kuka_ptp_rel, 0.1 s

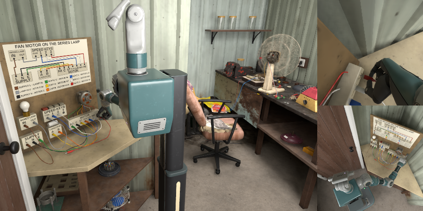R joints -25 39 67 72 31 -75 97, 147 -766 855, 61 -9 -79, -71 -50 -50, 1, tips 17 34 107, 19 56 108, 6 45 63, -10 43 56, -22 42 51. Torso joints 771. Base. Camera 248 788 1520, -31 -88 -35, -94 34 0

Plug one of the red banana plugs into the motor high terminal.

PTP_REL {A1 0.18, A2 0.21, A3 -0.13, A4 -0.30, A5 -0.04, A6 0.05, A7 0.00}
GRIP(0.0)
SET_thumb({thumb_x 0.9, thumb_y 3.8, thumb_z -2.2})
SET_index({index_x 0.6, index_y -3.4, index_z -1.9})
SET_middle({middle_x 0.0, middle_y 0.0, middle_z 0.9})
SET_little({little_x 0.6, little_y -1.0, little_z 0.9})
